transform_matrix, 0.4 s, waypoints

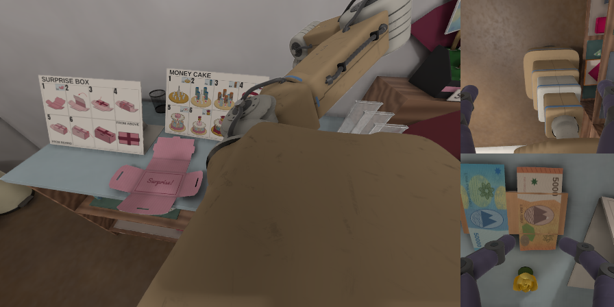R -111 -679 947, 1 0 -100, 100 10 1, 47, tips 0 -32 146, 0 31 146. L 393 114 1138, 0 0 -100, 0 -100 0, 126, tips 0 75 146, 0 -74 147. Base. Head -80 46. Camera 34 -82 1346, 12 -68 -73, -98 -18 0
right matrix: -0.097 0.995 0.011 -0.111 0.995 0.097 0.004 -0.679 0.002 0.012 -1.000 0.947; gripper: 0.047; thumb: 0.000 -0.032 0.146; index: 0.000 0.031 0.146
left matrix: 1.000 0.000 -0.002 0.393 0.000 -1.000 0.001 0.114 -0.002 -0.001 -1.000 1.138; gripper: 0.126; thumb: 0.000 0.075 0.146; index: 0.000 -0.074 0.147
base: 0.000 0.000 0.000
head: -1.390 0.809

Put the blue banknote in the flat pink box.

right matrix: -0.088 0.996 0.005 -0.117 0.996 0.088 0.000 -0.682 0.000 0.005 -1.000 0.906; index: 0.000 0.030 0.146
left matrix: 1.000 0.000 -0.001 0.393 0.000 -1.000 0.001 0.114 -0.001 -0.001 -1.000 1.138
head: -1.389 0.810
